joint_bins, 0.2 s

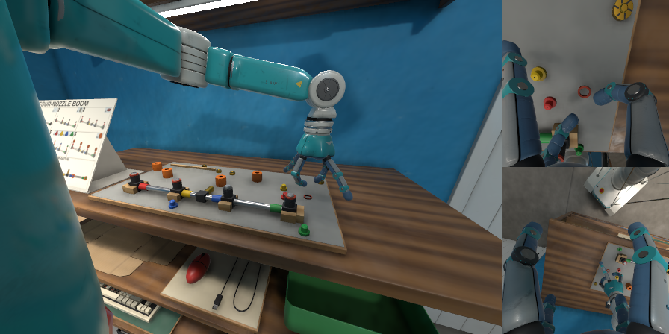R joints 123 34 -79 77 123 -98 -18, 418 -21 360, 0 0 -100, 0 100 0, 126, tips 0 -73 123, 72 0 123, 0 72 123, -72 0 123. L joints 79 54 -81 89 -89 79 38, 511 247 54, 0 1 -100, 97 -24 -1, 30, tips 0 22 111, 92 0 112, 0 -22 111, -96 0 108. Torso joints 417. Base. Head 47 19. Camera 141 68 232, 64 69 -33, 73 -68 0

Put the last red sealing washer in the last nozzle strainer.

128 128 128 128 128 128 128 255 128 128 128 128 128 128 128 128 128 128 128 128 125 127 127 128 126 126 129 62 128 128 128 128 128 128 128 128 128 128 128 128 128 128 128 128 128 128
